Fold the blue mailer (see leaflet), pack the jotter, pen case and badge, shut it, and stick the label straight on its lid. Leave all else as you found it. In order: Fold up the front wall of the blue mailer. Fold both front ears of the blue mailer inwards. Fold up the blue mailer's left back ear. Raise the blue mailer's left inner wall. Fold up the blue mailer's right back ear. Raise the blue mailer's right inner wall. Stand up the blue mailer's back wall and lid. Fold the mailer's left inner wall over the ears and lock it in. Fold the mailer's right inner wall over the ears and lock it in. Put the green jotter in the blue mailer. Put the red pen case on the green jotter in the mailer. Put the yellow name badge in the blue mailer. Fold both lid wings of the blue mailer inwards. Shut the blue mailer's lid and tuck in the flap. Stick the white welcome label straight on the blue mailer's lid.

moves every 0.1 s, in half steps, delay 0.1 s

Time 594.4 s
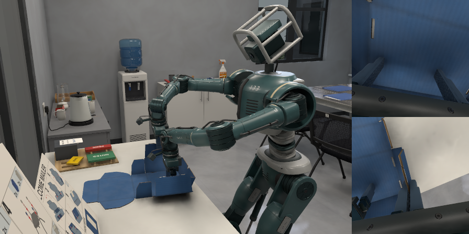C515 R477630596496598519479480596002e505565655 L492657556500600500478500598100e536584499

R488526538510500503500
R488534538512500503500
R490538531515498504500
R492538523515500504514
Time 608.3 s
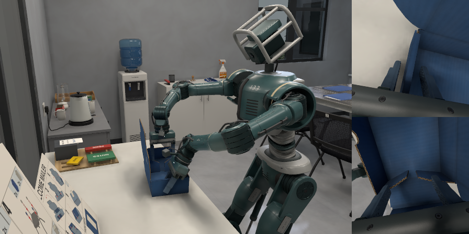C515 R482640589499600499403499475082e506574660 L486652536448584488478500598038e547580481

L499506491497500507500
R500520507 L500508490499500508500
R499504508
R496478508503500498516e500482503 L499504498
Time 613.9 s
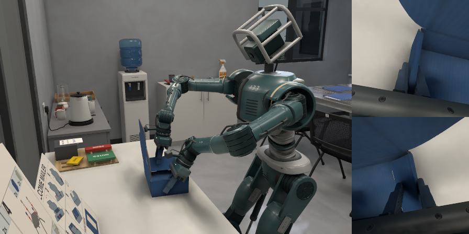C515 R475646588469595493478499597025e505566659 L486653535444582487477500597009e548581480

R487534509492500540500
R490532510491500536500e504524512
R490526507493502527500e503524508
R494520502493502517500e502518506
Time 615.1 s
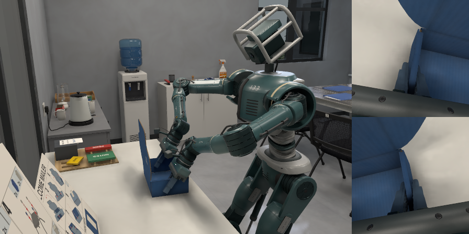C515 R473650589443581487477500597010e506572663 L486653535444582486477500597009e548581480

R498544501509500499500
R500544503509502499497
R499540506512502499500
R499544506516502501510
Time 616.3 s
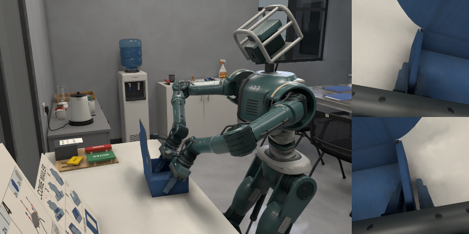C515 R473654590446584492476494597025e506573660 L486653535444582486477500597009e548581480

R497488490491502501500
R498474484489502495500
R499476488494502495500
hold
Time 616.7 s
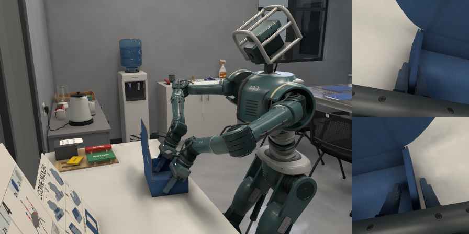C515 R473650588449585488477500597037e506571661 L486653535444582487478500597009e548581480

hold
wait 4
R498502501
hold
hold
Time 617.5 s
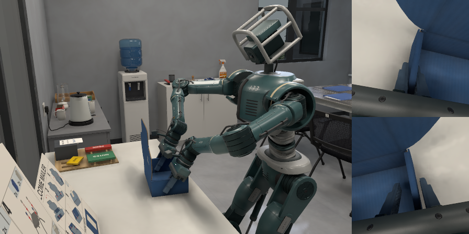C515 R473651588448585488477500597037e506571661 L486653535444582487478500597009e548581480

hold
R504486502501500494500
R511468505502500489500
R515446507504500485500e504456512
R517436507506500481500e504450509
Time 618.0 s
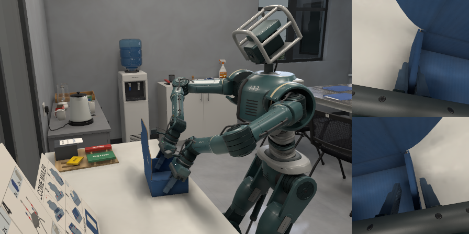C515 R475646588453587489477500597037e506566663 L486653535444582487478500597009e548581480

R517430507507500478500e507450513
R516434516504500478500e511456522 L497500502
R491452560503504483500 L491488511
R461474611502508489540 L480478524
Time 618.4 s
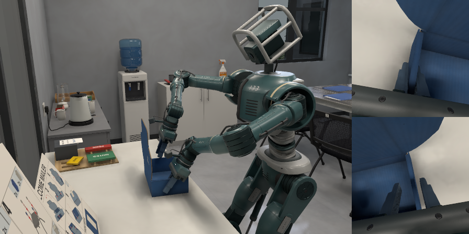C515 R478632591466594492478501597037e509557668 L486653535444582487478500598009e547581480

R435498657501516492540 L462478547e464488543
R422510676500520490540 L450490565500502500500
R426518671500522490540e551512579 L455496561
R438520655502522489540 L469498542
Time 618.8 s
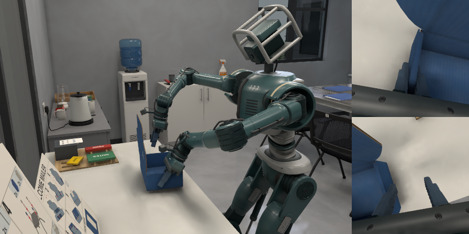C515 R464632624472596496489502599063e520560689 L478649545444582487478501598009e540580491

R454516631502522489540 L485498520
R466518618501522487533
R469518611500520490500
R471518604500518490500e511506512 L500500500
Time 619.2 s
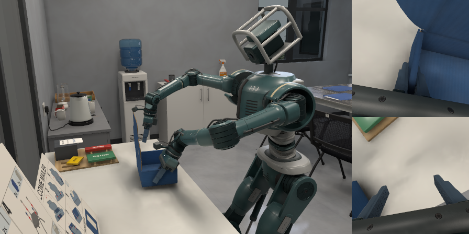C515 R455635651480598499505502600099e525563695 L475649549444582487479500598009e538580493

R477514585
R483510559502504499500
R492506530
R495502511
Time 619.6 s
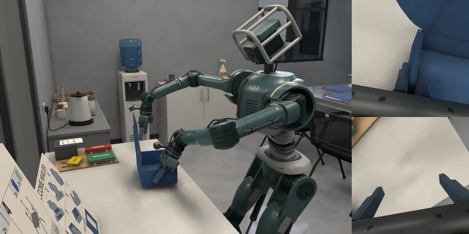C515 R451638667483599500512501599109e526564697 L475649549444582487479500598009e538580493

hold
R500500500
hold
hold
R500498500 L500498500
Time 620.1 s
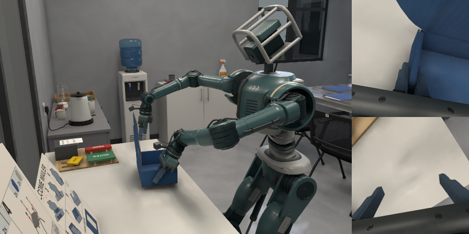C515 R451638667483599501512501599109e526564697 L475649549444582487479500598009e538580493

R500498497 L502496499
R500498497
L500498500
hold
hold
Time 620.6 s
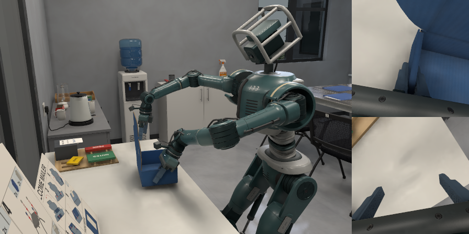C515 R451638667483599501512501599109e526564697 L475649549444582487479500598009e538580493

B500499502
B501495507
B502489515
B504483524
B505478532
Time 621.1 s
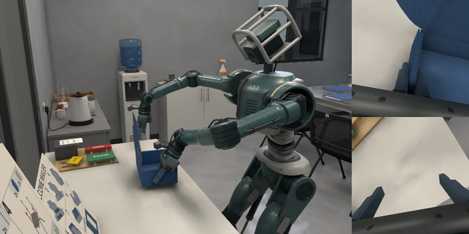C515 R448638665483599500509501600109e520564697 L475649548444582486476500597009e541580494

B507473539
B508469545
B509466549
B509464552
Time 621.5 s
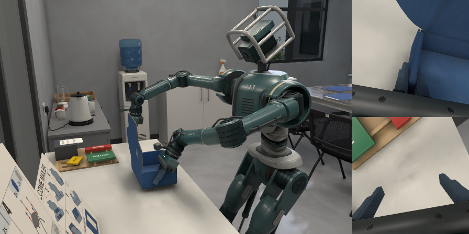C515 R434638656483599498497501600109e501564697 L475649544446582480465500594009e547580498

B510463554
B510464554
B510464553
B509466550
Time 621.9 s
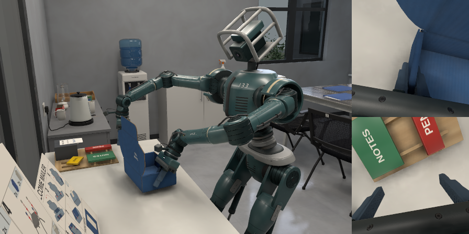C515 R418638643484599496482501598109e478564693 L476649538450582471451500587009e554580504

B508468546
B507472540
B506477534
B505482527
